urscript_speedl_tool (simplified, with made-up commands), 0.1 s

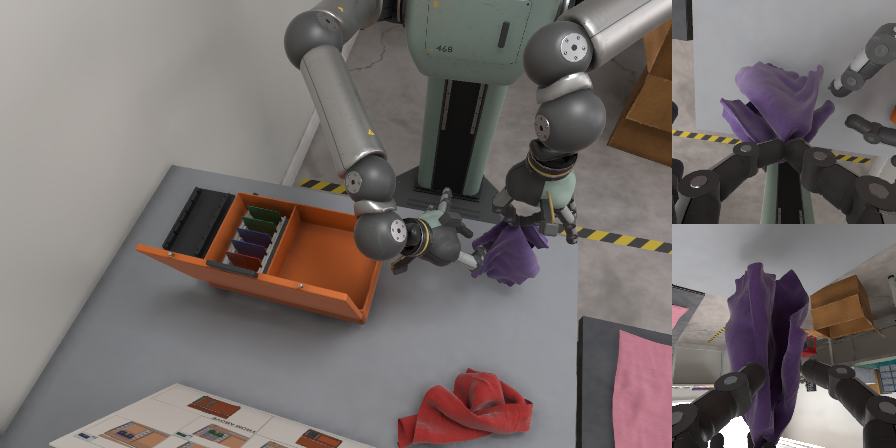R 180 712 423, 71 64 29, -39 1 92, 24, tips 0 -22 145, 23 103 129, 0 20 146, -23 103 129. L 249 647 423, 1 100 5, -98 0 19, 0, tips 0 10 143, 23 -79 145, 0 -5 143, -23 -81 144. Base. Camera 896, -7 83 55, 100 9 0

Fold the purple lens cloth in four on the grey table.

right: speedl(in_tool([-0.003, 0.015, 0.018, 0.00, 0.00, 0.00]), a=5)
right: rq_move(210)
right: set_thumb([0.000, 0.022, -0.006])
right: set_index([0.000, 0.000, 0.000])
right: set_middle([0.000, -0.037, -0.011])
right: set_ring([0.000, 0.000, 0.000])
left: speedl(in_tool([0.000, 0.000, 0.000, 0.00, 0.00, 0.00]), a=5)
left: rq_move(255)
left: set_thumb([0.000, 0.000, 0.000])
left: set_index([0.000, 0.000, 0.000])
left: set_middle([0.000, 0.000, 0.000])
left: set_ring([0.000, 0.000, 0.000])
set_base([0.000, 0.000, 0.00])
